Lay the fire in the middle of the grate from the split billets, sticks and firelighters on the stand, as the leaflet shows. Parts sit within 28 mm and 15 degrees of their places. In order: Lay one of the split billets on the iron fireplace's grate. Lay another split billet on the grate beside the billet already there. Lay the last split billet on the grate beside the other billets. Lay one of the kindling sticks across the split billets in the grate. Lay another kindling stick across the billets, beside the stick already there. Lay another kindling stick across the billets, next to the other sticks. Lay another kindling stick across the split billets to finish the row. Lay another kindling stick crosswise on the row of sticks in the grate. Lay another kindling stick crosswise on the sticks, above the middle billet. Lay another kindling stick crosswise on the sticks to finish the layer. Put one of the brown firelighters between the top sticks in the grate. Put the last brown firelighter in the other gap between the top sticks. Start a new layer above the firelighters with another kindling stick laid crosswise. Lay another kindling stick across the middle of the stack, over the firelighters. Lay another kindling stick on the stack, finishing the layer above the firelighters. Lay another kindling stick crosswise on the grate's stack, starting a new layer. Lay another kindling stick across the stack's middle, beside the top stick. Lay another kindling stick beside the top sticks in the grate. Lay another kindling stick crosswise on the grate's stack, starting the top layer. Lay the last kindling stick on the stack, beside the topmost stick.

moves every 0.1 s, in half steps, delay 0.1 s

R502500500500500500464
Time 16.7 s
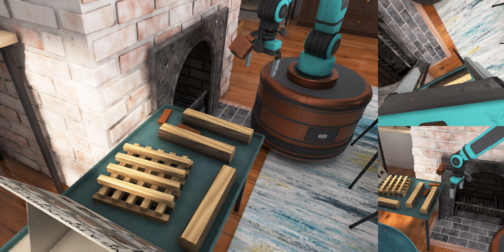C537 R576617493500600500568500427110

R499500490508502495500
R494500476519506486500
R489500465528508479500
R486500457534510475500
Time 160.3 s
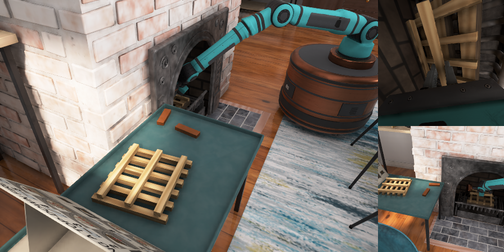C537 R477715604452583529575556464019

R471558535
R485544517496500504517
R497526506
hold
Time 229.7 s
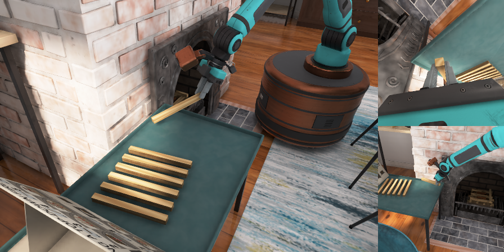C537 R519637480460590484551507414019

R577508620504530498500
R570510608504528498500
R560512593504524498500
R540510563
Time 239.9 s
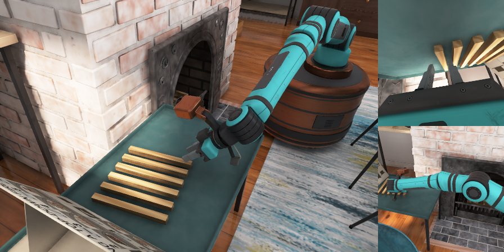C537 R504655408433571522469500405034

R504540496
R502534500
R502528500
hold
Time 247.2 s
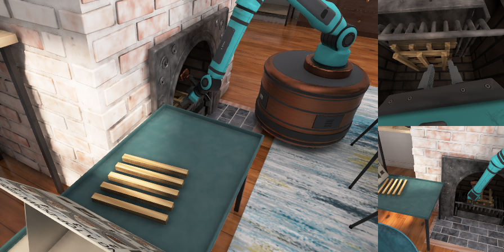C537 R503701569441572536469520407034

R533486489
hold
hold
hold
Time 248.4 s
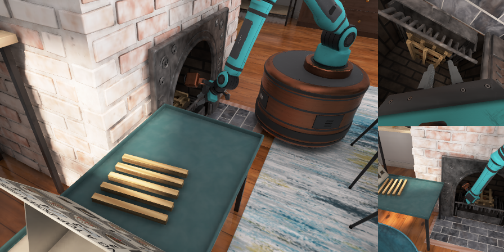C537 R523691555445574539507551414034

R528440429526464480500
R524438426526464480500
R519436422525462482500
R517436420525462482500
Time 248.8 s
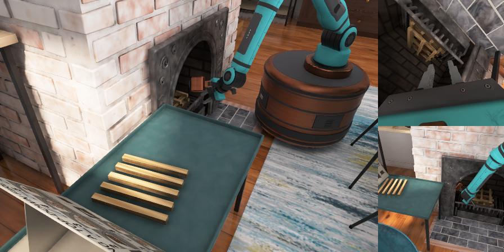C537 R527680543445574539531561427034

R515436416525462482500
R513434415523462482500
R512438413523460482500
R510438411523460482500
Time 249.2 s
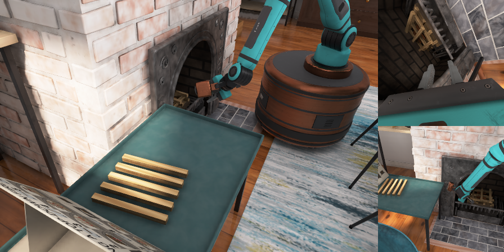C537 R529670529444574537552566446034

R510444411523460482500
R508450409523460482500
R504454409523462482500
R504460407525462482500
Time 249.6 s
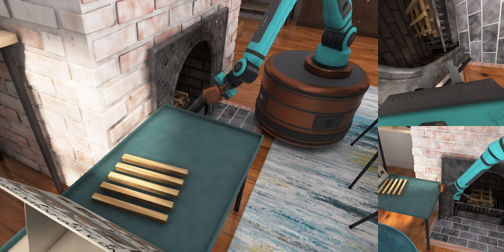C537 R530661514444575535569566469034

R502464405525462482500
R502468403525462482500
R500472404525462482500
R497474402523462482500
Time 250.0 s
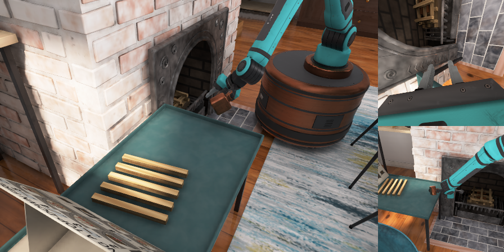C537 R530655498444576533579561495034

R495478400522462480500
R495480396522462480500
R493484394522462480500
R491486392522460480500
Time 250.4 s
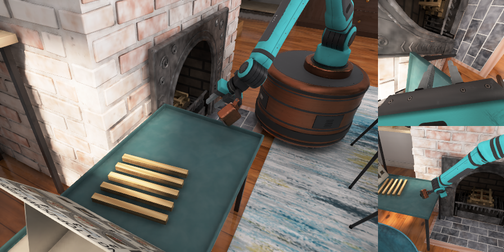C537 R530651481446578532584550521034

R488490391522460480500
R488492389520460480500
R486494387520460478500
R484498385518460478500
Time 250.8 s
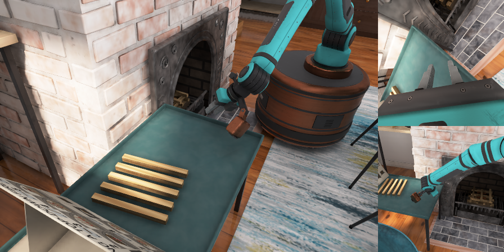C537 R528650463448580530582536546034

R482500383518460478500
R482502383516460479500
R482502381514458479500
R480504381514458481500
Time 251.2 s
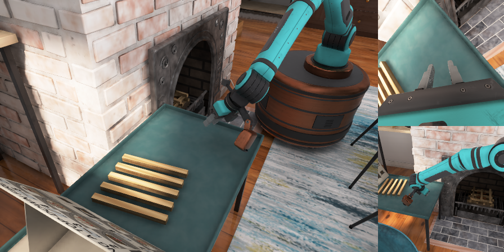C537 R525650443452584527572520567034

R480504381512456481500
R480506381510456481500
R480504383508456481500
R480504385508456481500
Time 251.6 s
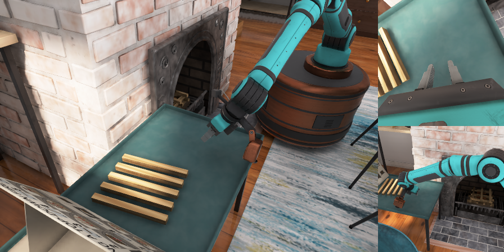C537 R521651423456587521554507584034

R482504389507456483500
R485506399505458486500
R490504431503470492500
hold
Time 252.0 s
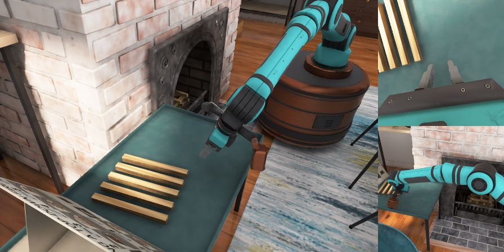C537 R518651406460591515534500594034

hold
hold
hold
hold
B499494500
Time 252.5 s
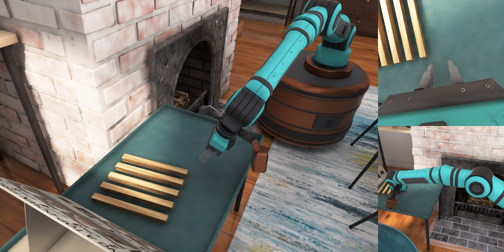C537 R518651405460591514531499595034

B496483500
B493471500
B490461501
B489454501
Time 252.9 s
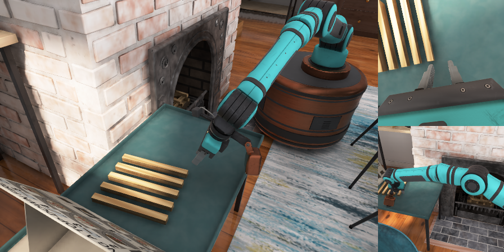C537 R509651399460591513531500595034

B488451501
B488451501
B488454501
B489460501
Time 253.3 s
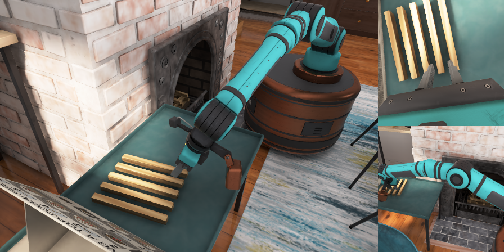C537 R493651386460591513531500595034

B492469500
B496480501
hold
hold
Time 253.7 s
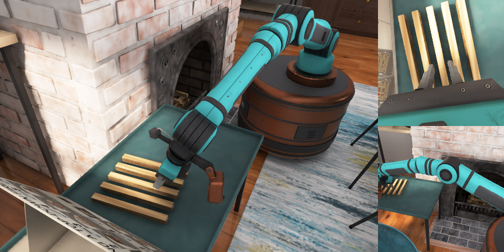C537 R485652379460591514531499595034

hold
hold
hold
hold
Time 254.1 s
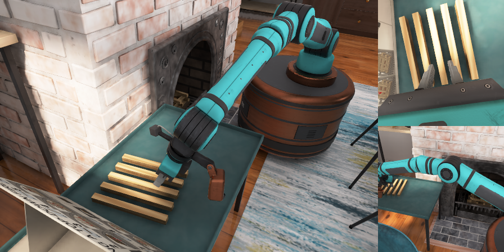C537 R485651380460591514531499595034

R502504500
R500522500
R500542500
R500552500
R500550500
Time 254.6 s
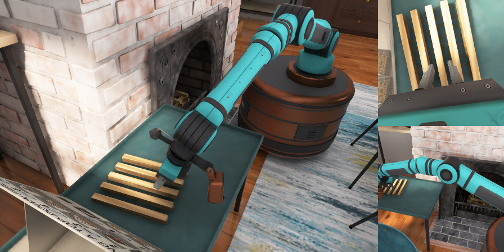C537 R485657380460591514531499595034

R502540500
R502530500
hold
hold
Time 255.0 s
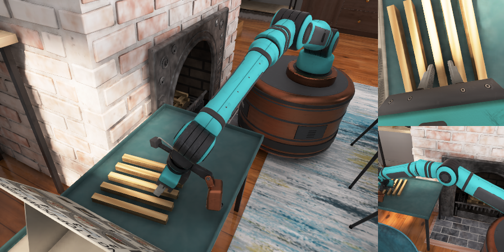C537 R485662380460591514531499595034

hold
R502502502498500500476
hold
hold
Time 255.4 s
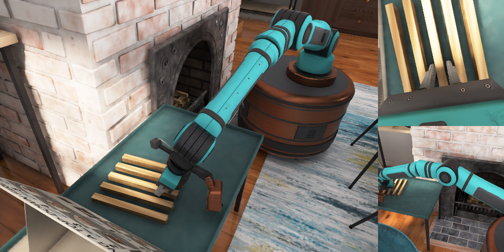C537 R485663380460591513531500595019

hold
R500490500
R500472502
R497452514500502500500
R495438533502506502500
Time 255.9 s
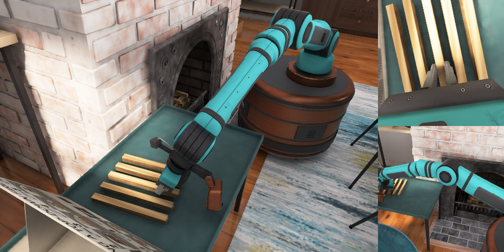C537 R484660380460591513531500595019

R489440559502512502500
R486452588502518502500
R480466612502524500500
R479482628504526500500
